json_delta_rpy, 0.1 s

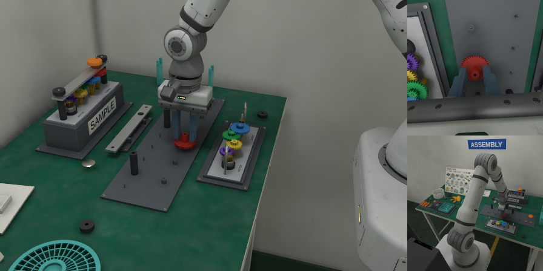R 540 -92 35, 0 0 -100, 100 -3 0, 26. Base. Camera 307 709 568, 19 -82 -54, -97 -25 3

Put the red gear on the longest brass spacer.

{"arm": {"position": {"x": 0.2, "y": -0.1, "z": -0.4}, "grip": 0.00}}
